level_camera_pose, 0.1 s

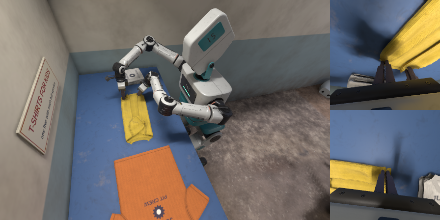R -253 841 834, -1 100 0, -25 0 97, 6. L -141 838 880, -43 86 26, -51 1 -86, 4. Base. Camera 858, 6 76 65, 100 -8 0
R437710459499600500475500597006 L465709470457586526449501414004 B500500500

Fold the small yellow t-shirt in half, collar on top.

R437709458499600500475500597007 L464708469457586526449501414006
